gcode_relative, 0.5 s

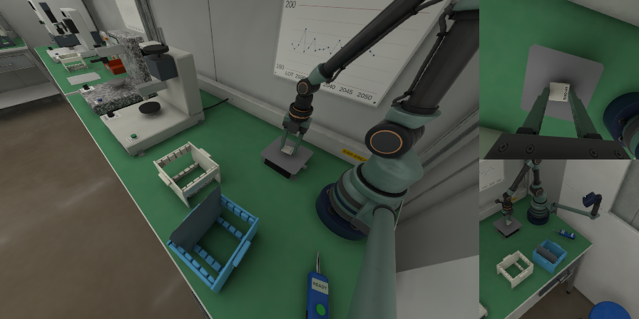R 265 -17 908, 1 0 -100, -95 -31 -1, 39. Camera 41 409 1326, 52 -43 -74, -64 -77 0

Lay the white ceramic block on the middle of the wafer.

G91 G1 X-0.4 Y-0.7 Z-2.8 A0.0 B0.0 C0.0 S29.1
